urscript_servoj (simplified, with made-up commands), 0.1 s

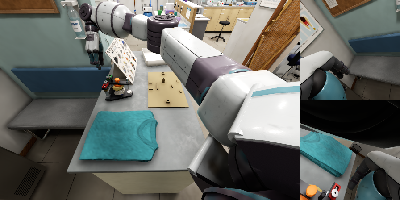R joints 115 34 -90 47 126 -109 -113, 818 -315 233, 0 1 -100, -67 74 1, 16, tips 21 33 153, 23 84 155, 9 54 93. L joints 106 38 -45 106 60 -111 48, 721 175 466, 0 0 -100, -100 0 0, 119, tips 22 14 152, 30 -130 154, 6 -130 154. Torso joints 487. Base. Head -47 45. Camera 168 -59 573, 48 -51 -71, -73 -68 0
right: servoj([2.0084, 0.5968, -1.5792, 0.8153, 2.1910, -1.9072, -1.9673])
right: rq_move(222)
right: set_thumb([0.021, 0.033, 0.153])
right: set_index([0.023, 0.084, 0.155])
right: set_middle([0.009, 0.054, 0.093])
left: servoj([1.8428, 0.6694, -0.7774, 1.8487, 1.0518, -1.9325, 0.8435])
left: rq_move(0)
left: set_thumb([0.022, 0.014, 0.152])
left: set_index([0.030, -0.130, 0.154])
left: set_middle([0.006, -0.130, 0.154])
set_torso([0.487])
set_base([0.000, 0.000, 0.0000])
set_head([-0.8175, 0.7937])

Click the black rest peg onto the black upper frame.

right: servoj([2.0162, 0.5392, -1.5838, 0.7377, 2.1623, -1.9539, -2.0351])
left: servoj([1.8433, 0.6684, -0.7772, 1.8500, 1.0521, -1.9334, 0.8454])
set_base([0.000, 0.000, -0.0001])
